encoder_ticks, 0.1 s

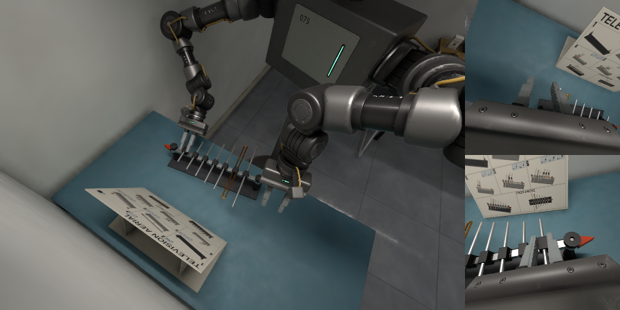R joints 60 46 -118 114 27 -41 -113, 519 -174 118, 73 41 -55, 49 -87 0, 18. L joints 119 25 -124 127 -70 -8 36, 491 241 310, 30 16 -94, 49 -87 0, 34. Torso joints 858. Base. Camera 745 313 861, -40 -39 -83, -77 63 8
2727,2571,705,3341,2361,1580,757,18,3397,2327,635,3493,1256,1960,2462,34,858,0,0,2048

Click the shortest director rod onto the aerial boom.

2718,2567,705,3330,2368,1586,753,0,3397,2327,635,3493,1256,1960,2462,34,858,0,0,2048
